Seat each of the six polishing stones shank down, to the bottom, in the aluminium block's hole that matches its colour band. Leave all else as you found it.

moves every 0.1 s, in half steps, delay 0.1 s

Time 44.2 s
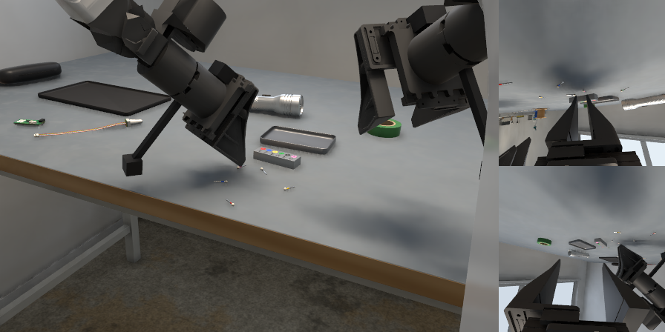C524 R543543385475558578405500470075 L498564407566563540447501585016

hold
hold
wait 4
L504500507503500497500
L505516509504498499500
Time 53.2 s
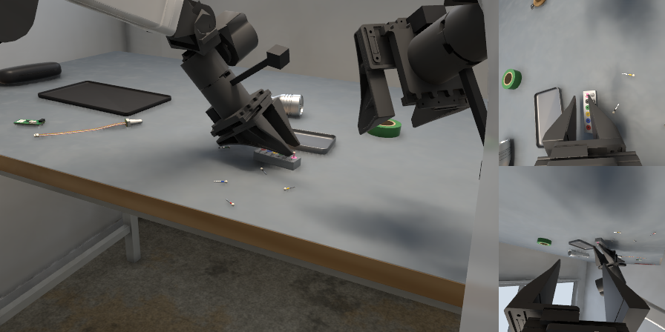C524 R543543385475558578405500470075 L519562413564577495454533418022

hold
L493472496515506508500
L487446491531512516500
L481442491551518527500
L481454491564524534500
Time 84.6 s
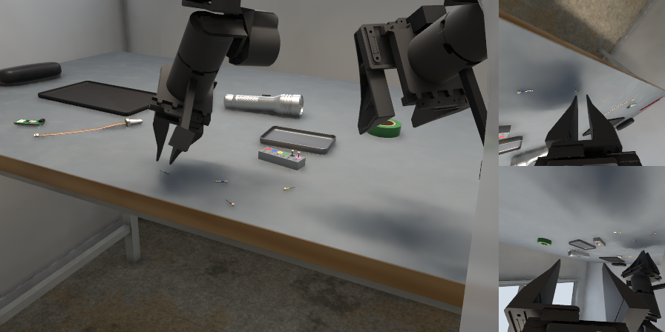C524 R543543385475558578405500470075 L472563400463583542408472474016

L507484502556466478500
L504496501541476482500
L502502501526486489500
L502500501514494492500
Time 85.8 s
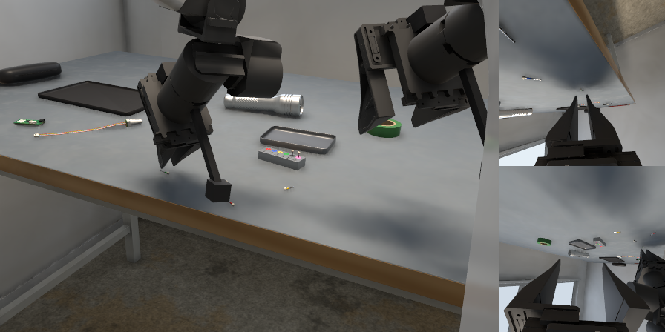C524 R543543385475558578405500470075 L472565400459567562418502443016

L499528504504502505500
L499528504
hold
L495518497
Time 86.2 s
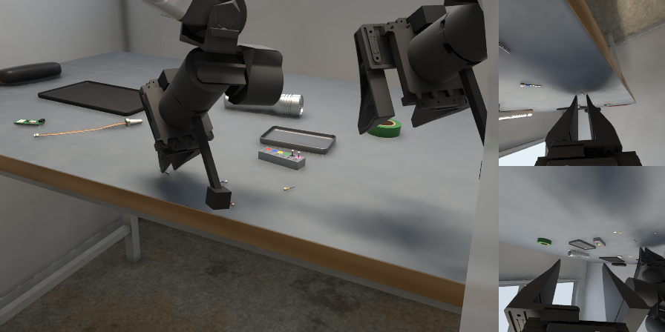C524 R543543385475558578405500470075 L473567401459566563418503443016

L493516498498500507500
hold
hold
hold
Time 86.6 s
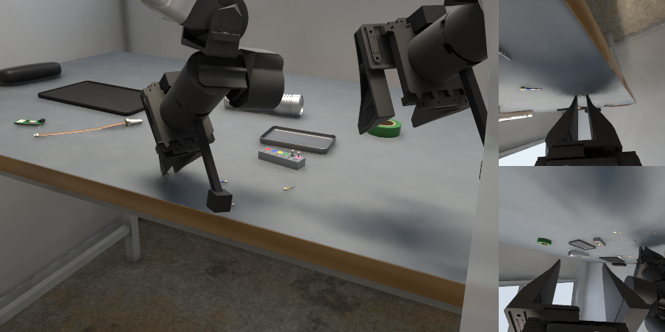C524 R543543385475558578405500470075 L472568401458566563418501443016

hold
hold
L496512499501500504490
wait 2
L495514497499500504497
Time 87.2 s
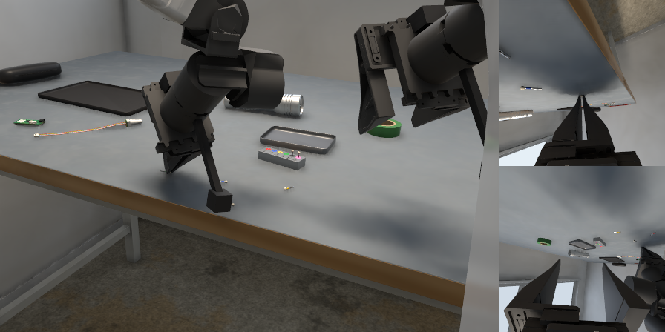C524 R543543385475558578405500470075 L473568401458565563418502443003

hold
hold
L496512499499500502509
hold
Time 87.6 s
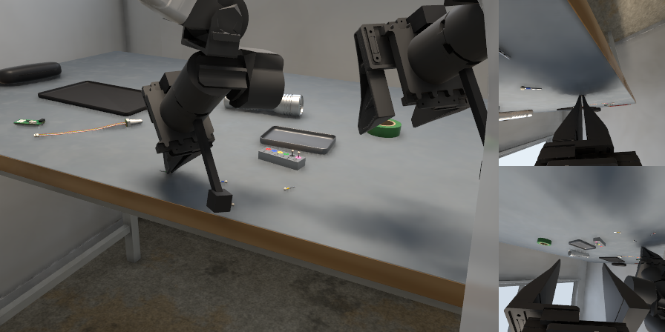C524 R543543385475558578405500470075 L472568401458565563418502443003

hold
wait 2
L509470504495496491500
L524436512487490477500
L549436518476482457500
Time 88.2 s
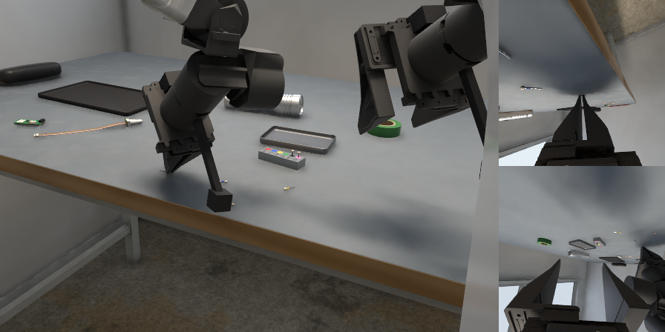C524 R543543385475558578405500470075 L472567402458566562418502443003

L563456524467478443500
L573470530465476433500
L575480529464478431500
L578488528464482431500
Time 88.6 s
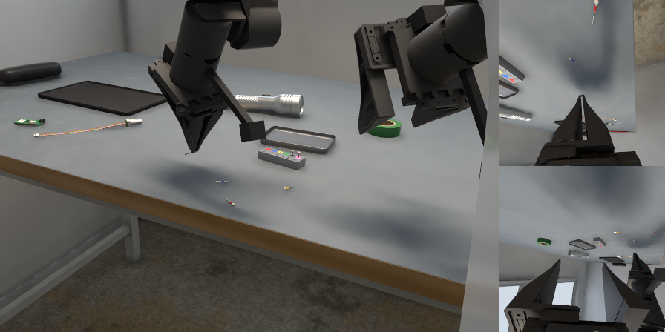C524 R543543385475558578405500470075 L483560405478588542429514431003

L578496526462486432500
L576502527462490432500
L574504527465492433500
L570502528470496436500
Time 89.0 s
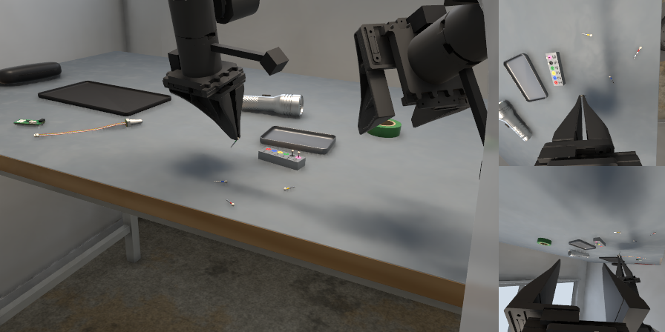C524 R543543385475558578405500470075 L498557410520596517446526420003

L564504528473500441500
L554514522476502451500
L542526517481504462500
L526532511487502477500
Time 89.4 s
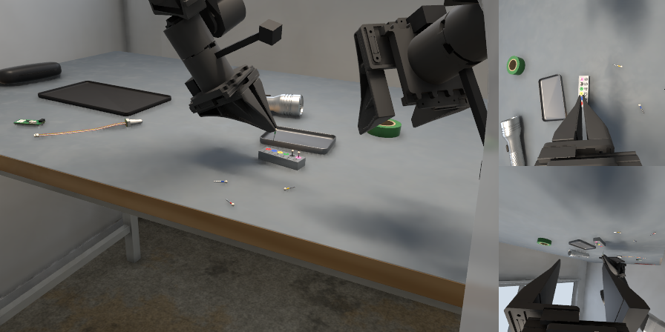C524 R543543385475558578405500470075 L512555415558582501458531415003

L512534505492500488500
L503524503
L499514502498500499500
L496514501
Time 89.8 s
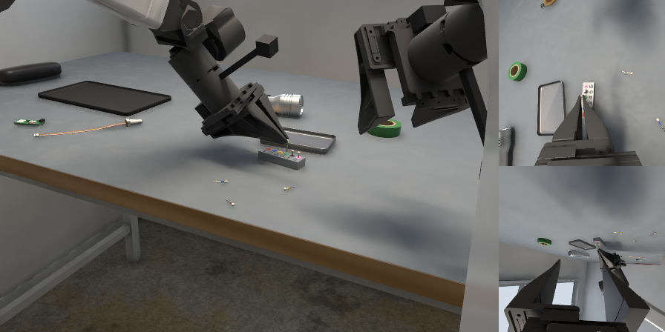C524 R543543385475558578405500470075 L516560416566575497460532414003

hold
hold
hold
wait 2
L498484499515510500500
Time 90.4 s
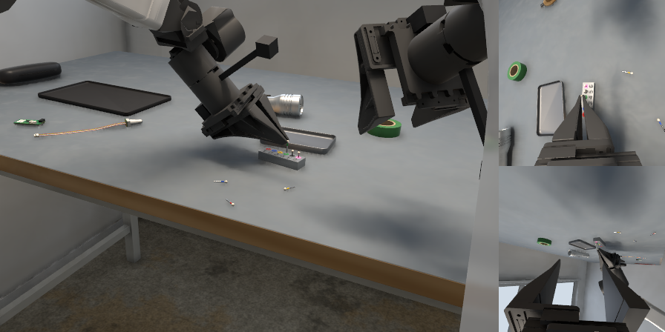C524 R543543385475558578405500470075 L516560416566575496460531414003

L496460495531522500500
L491454498550534501500
L491458496560542500500
L493466496566546500500
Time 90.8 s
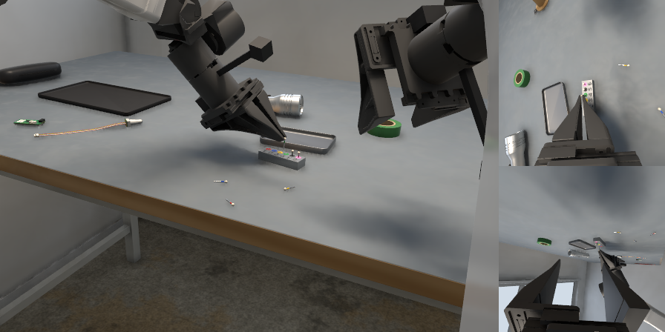C524 R543543385475558578405500470075 L515558415565576501449544426003

L494474493567548502500
L493480491568548506500
L493486490567548508500
L491490490567546510500
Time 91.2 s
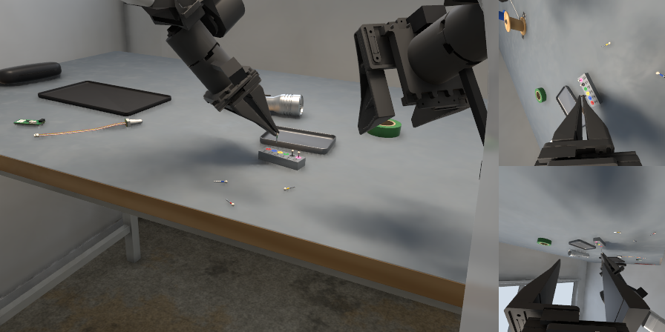C524 R543543385475558578405500470075 L512556414565575513430565470003

L489490491567546510500
L489490491568546512500
L491488490566544513500
L491486490566542515500
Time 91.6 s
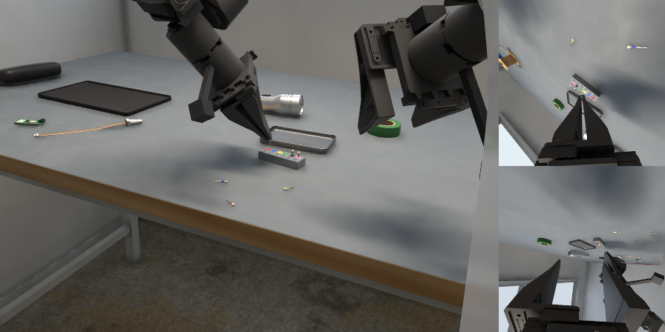C524 R543543385475558578405500470075 L510557412564573524423560523003

L490488488567542517500
L490492488566540519500
L490498488562538520500
L493506490555532518500
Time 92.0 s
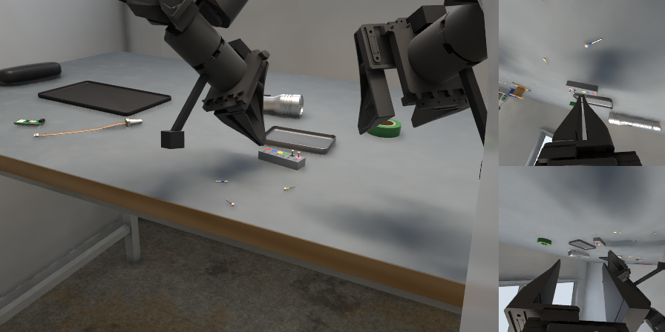C524 R543543385475558578405500470075 L507558409564568537430531564003

L493518491546526514500
L493536491526516511500
L492548494510508507500
L498538499503504503500
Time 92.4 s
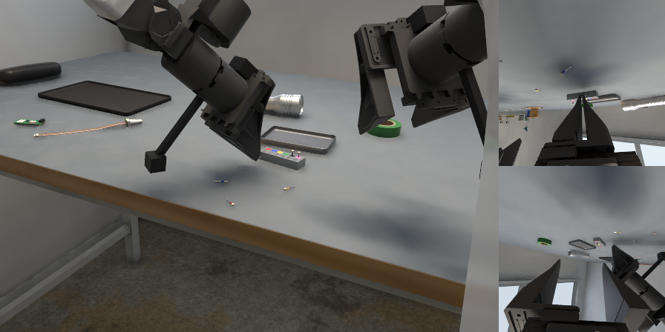C524 R543543385475558578405500470075 L505564407563564544441502581003

L498530494501502504519
hold
hold
hold
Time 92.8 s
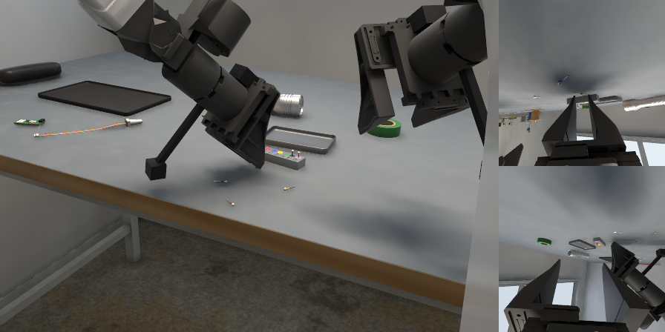C524 R543543385475558578405500470075 L506566408563563545442500582022

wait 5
L499490498500492500500
L504464501503484495494
L501474498501480498500
L498496494499482498500
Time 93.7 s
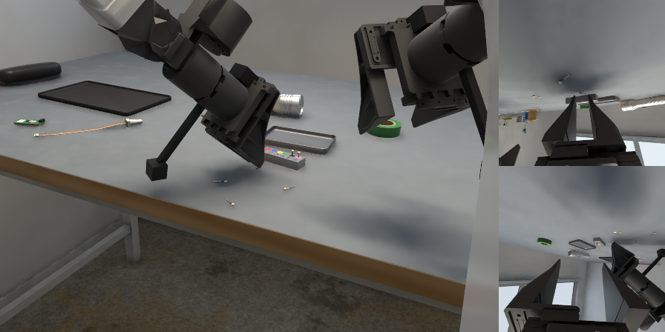C524 R543543385475558578405500470075 L505565408561563548438500579018

L501500496
hold
L502494499502498499500
L501496498
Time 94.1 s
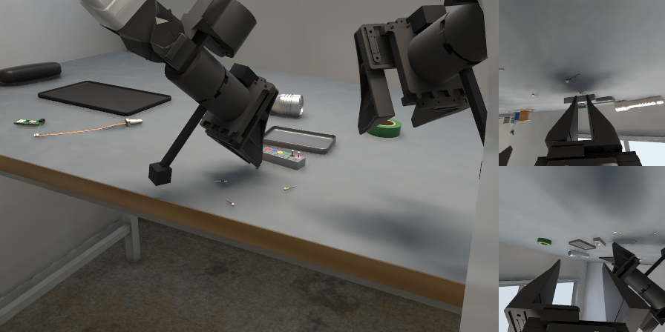C524 R543543385475558578405500470075 L505565407558563552432501574016

hold
hold
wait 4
L506510498499500498500
L508522500499502498500
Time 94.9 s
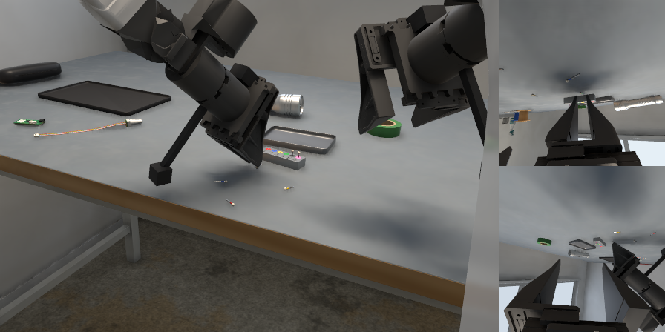C524 R543543385475558578405500470075 L505565407557563553432501573016

L508526500
L505524496
L503520497
hold
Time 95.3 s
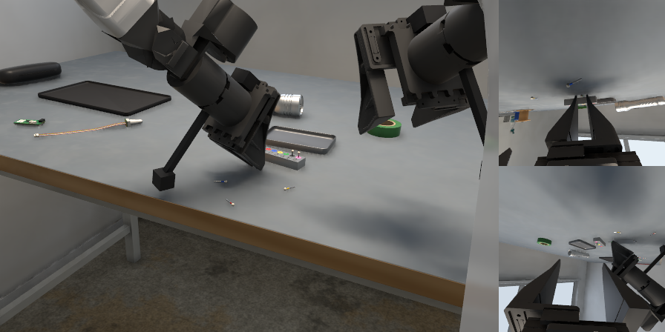C524 R543543385475558578405500470075 L506567408559562553433501574016

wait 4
L501520498499500502490
hold
L499520498
L498520499499500502497
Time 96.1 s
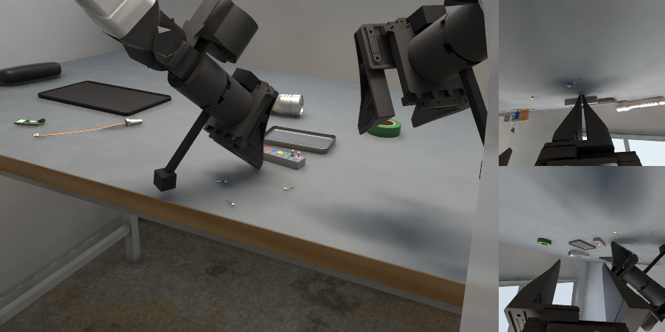C524 R543543385475558578405500470075 L506567408559561553433501574003

hold
hold
L499520496499500502509
hold
hold
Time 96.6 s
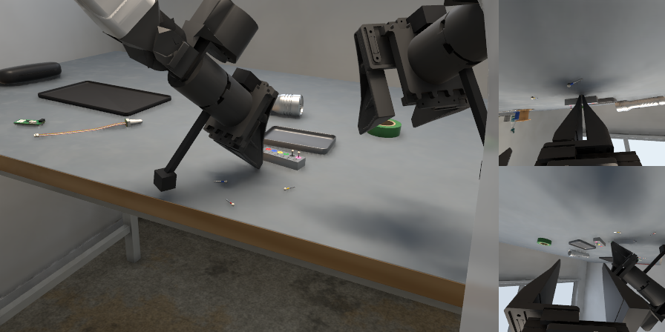C524 R543543385475558578405500470075 L507566408559561553433501574002

hold
hold
L503472503490496494500
L509432510479488485500
L511434509461478478500
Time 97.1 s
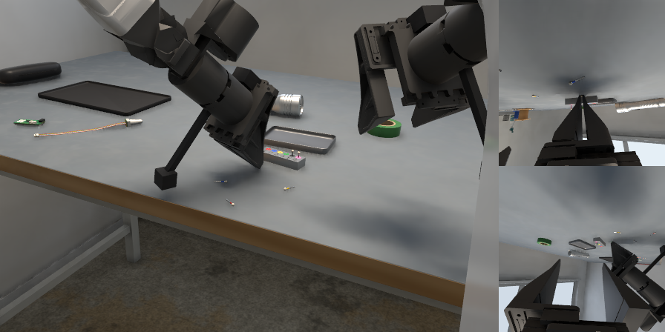C524 R543543385475558578405500470075 L506565408559563551431506572003

L513456515449468473500
L517468522441460469500
L520476526439458469500
L514494519439458474500
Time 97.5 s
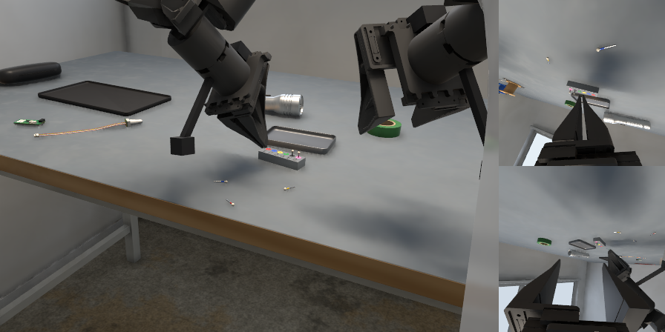C524 R543543385475558578405500470075 L509557410561568540422541547003

L508512512436458478500
L505520509433458483500
L505516509433458483500
L507506510433456483500
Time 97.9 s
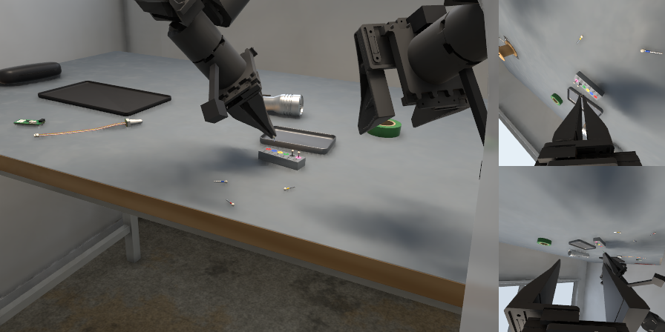C524 R543543385475558578405500470075 L511556413562573528424565502003

L510500514433456483500
L512500513436456487500
L511504511437456489500
L508510508439458490500
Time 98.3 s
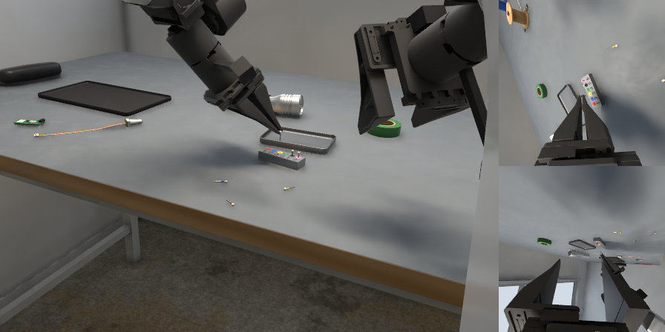C524 R543543385475558578405500470075 L513555415564575515438562453003

L508514508444462493500
L506520507453468496500
L504522507462476496500
L499530502475484499500
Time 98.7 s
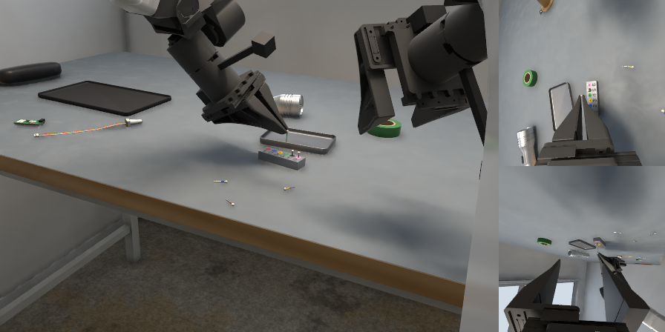C524 R543543385475558578405500470075 L515556416566575505456544421003

L498534501485490500500
L498530501492496500500
hold
hold
